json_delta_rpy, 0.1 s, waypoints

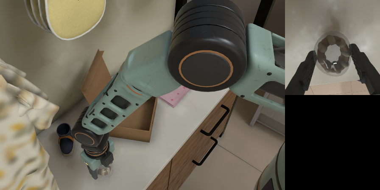R 588 -236 42, 0 0 -100, -77 -64 0, 55. Camera 530 159 819, -12 -65 -75, -98 19 -1

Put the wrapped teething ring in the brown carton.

{"arm": {"position": {"x": -26.9, "y": -41.5, "z": 66.8}, "rotation": {"roll": 0.0, "pitch": 0.0, "yaw": 5.6}, "grip": 0.64}}
